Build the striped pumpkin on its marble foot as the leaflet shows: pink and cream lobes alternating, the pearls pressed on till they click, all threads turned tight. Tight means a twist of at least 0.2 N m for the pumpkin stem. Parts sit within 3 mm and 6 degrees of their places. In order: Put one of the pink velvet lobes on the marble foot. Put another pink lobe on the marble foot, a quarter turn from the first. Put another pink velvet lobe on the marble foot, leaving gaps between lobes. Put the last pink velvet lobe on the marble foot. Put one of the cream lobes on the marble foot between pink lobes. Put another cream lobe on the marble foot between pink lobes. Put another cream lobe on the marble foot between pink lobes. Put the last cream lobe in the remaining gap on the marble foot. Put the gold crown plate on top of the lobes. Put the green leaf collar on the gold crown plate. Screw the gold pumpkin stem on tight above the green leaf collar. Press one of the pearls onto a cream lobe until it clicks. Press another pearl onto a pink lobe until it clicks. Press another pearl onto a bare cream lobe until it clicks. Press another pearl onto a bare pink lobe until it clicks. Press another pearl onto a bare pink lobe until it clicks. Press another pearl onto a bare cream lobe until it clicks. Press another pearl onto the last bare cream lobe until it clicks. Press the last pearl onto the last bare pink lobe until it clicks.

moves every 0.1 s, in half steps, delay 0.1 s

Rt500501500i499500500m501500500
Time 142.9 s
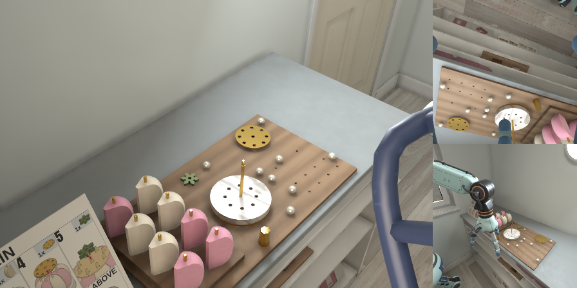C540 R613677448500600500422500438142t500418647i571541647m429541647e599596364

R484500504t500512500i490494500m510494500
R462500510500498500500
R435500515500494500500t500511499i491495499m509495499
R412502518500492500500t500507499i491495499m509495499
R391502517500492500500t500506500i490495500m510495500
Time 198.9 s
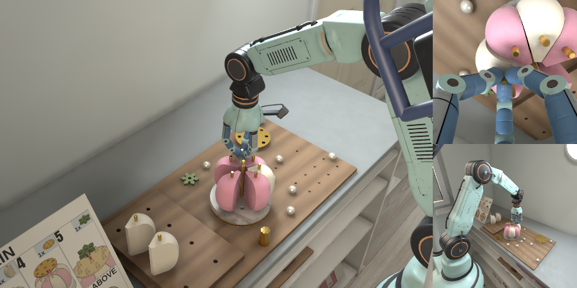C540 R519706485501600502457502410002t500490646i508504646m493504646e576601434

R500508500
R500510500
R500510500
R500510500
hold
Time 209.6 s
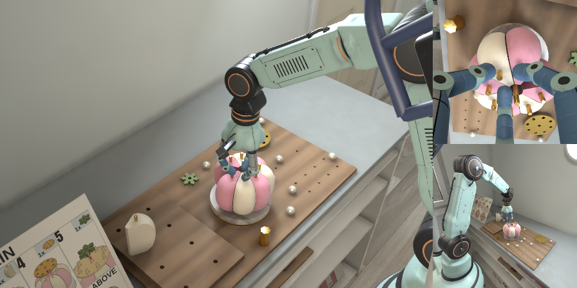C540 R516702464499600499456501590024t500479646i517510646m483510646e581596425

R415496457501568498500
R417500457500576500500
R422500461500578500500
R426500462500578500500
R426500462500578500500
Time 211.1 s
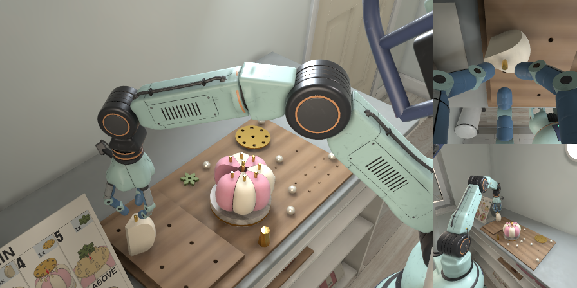C540 R460704435501600500595499531026t500479646i518510647m482510646e543621421

R500500500499500502500
hold
hold
R499518502t500504500i496497500m504498500
R499534504
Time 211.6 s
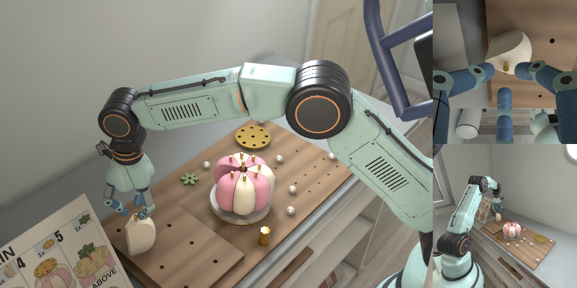C540 R460705435500600500595500531026t500479646i518510647m482510646e544621421

R499532502t500504500i495497500m504498500
R500520500t500504500i495497500m504498500
R502510501t500504500i495498500m504498500
Rt500504500i495497500m504498500
Rt500504500i495497500m505497500
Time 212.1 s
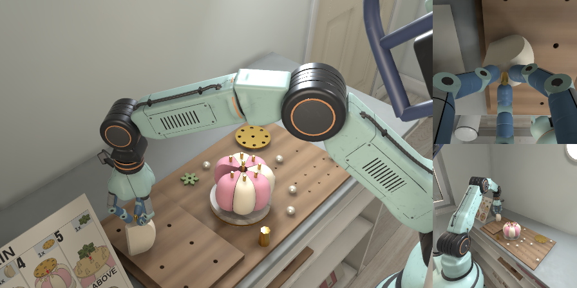C540 R460711435500600500595500531012t500486646i511506647m487507647e542622421

Rt500504500i495497500m504497500
Rt500504501i495497500m505497500
Rt500501500i497499499m502499499
Rt500505497i491495494m508496495
Rt500510493i486492489m514492490
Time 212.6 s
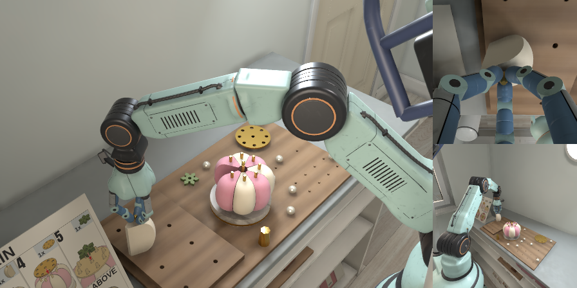C540 R460710435500600500595500531005t500489647i508504648m490505648e542622421

R498498499t500513492i483490487m517490488
R500494500t500512493i484491489m516491489
R500490500
R500486500i485492490m515491490
R500484500
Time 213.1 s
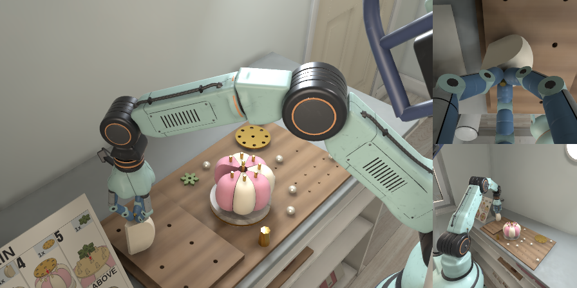C540 R460709435500600500595500531002t500490646i506503646m492505646e543622421

R500480500
R500472500
R500460500
R500442500500498500500
R500424500500490500500
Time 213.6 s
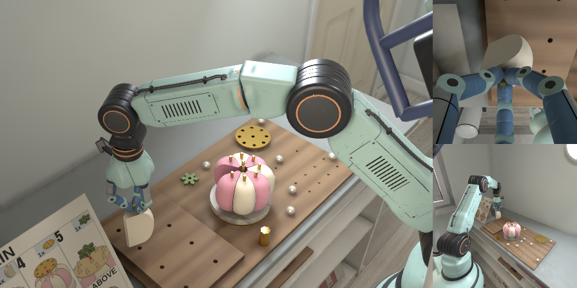C540 R460699435500600500595500532002t500490646i506503646m492505646e545620421

R501406498501466498500
R502394501501444498500
R511396512500430500500
R526410524500422500500
R545444540500420500500
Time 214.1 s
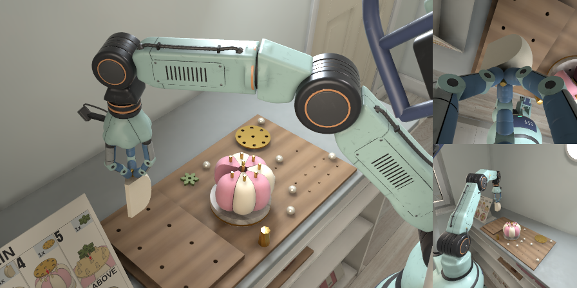C540 R463673438500600500567500575002t500490646i506503646m492505646e548616421

R559474554500418500500
R566492560500418500500
R566496560500418500500
R565498558500418500500
R565498558501418498500
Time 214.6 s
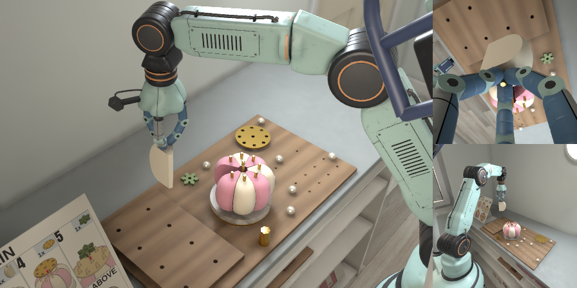C540 R480669453499600500496500600002t500490646i506503646m492505646e562606425

R568498561501418498500
R570498562500418500500
R572500567500420500500
R574510567502420499500i486492491m515490490
R562548551502426499500
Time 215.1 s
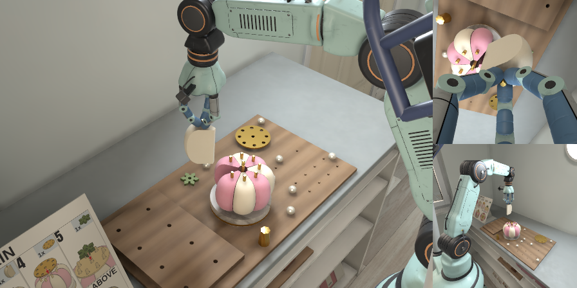C540 R497669469500600500434500575002t500490646i506503646m492505646e572601427

R545588532500438500500
R527604516500464500500
R515604504501486498500
R510592501
R508574500
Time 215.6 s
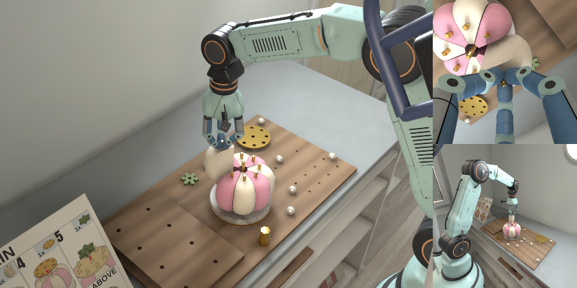C540 R506693475500600500411501545002t500490646i507503646m492505646e575600430

R506552500
R502534499
R500516500
R500504500
hold
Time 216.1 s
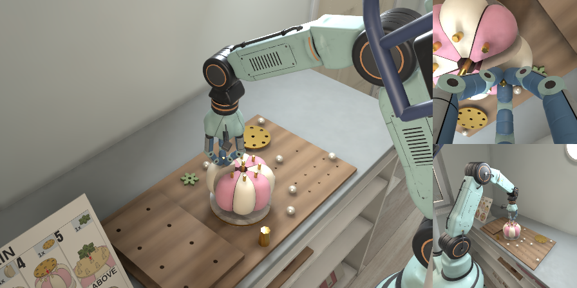C540 R507704475500600500411500545002t500490646i507503646m492505646e572603432

hold
R500500500
R502502499502502501500t500512493m514489490
R507506498502506501500
R509506496502506501500
R507506498500506500500
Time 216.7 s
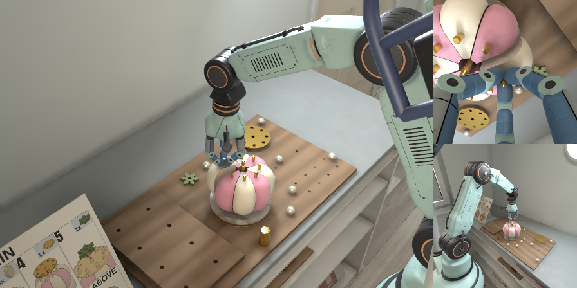C540 R508705475500600501412500547002t500490646i507503646m491504646e572602432

R504504499
R502506499
R500506500
R500506500
R500506500
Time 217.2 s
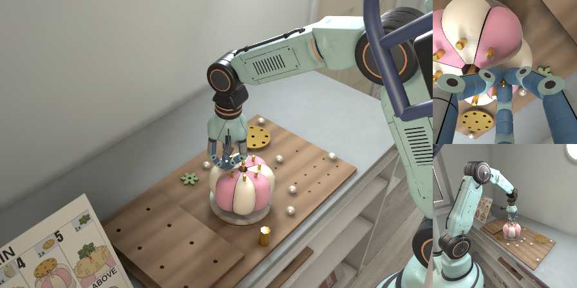C540 R509706475500600501413500549002t500490646i506503646m491504646e573602432

R500508500
R500510500
R500510500
R500506500
hold
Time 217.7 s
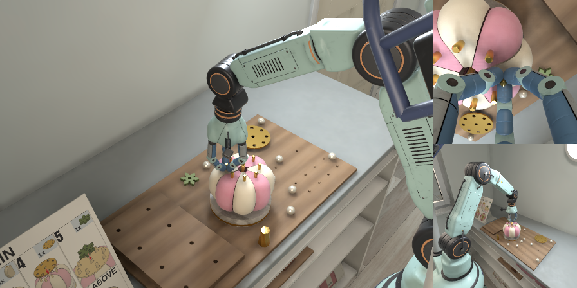C540 R509708475500600501413500549002t500490646i506503646m491504646e572603432

hold
Rt500506497i493496496m508494495
R500500500t500500501i499500500m501500500
R500498500t500498500i502501500m498501500
R500494500t500496500i504502500m496502500
R500480500t500489499i512507499m491505499
R500466500t500477500i522513500m480512500
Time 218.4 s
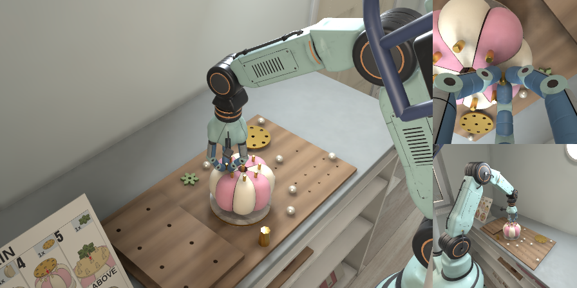C540 R509707475500600501413500549009t500486646i509505646m489506646e572603432

R501462502t500473500i529517500m472516500
R502464507t500468501i533520500m467519500
R502466509t500466500i532519500m468519500
R503470511
R509488527
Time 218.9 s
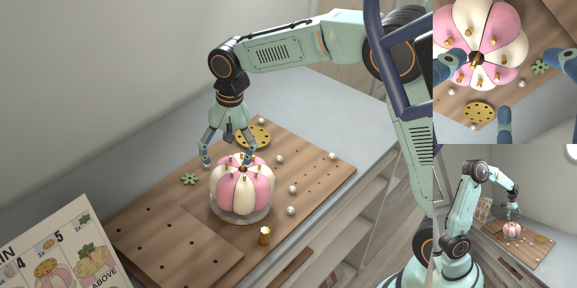C540 R509698476500600501413500549100t500442647i550529647m449529647e575600430

R516510544
R518520553t500498500
R518522553
R519524551
R518526553
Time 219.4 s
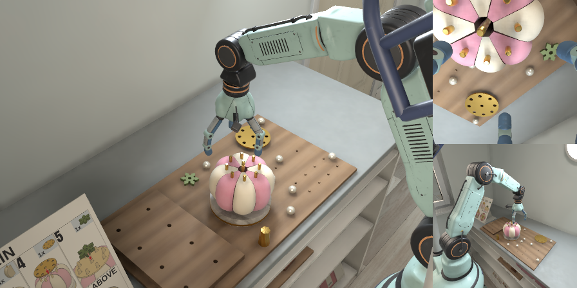C540 R514701490500600500413500549118t500433647i558533647m442533647e574604437

R516530552
R516530552
R519530551
R519530551
R518530553
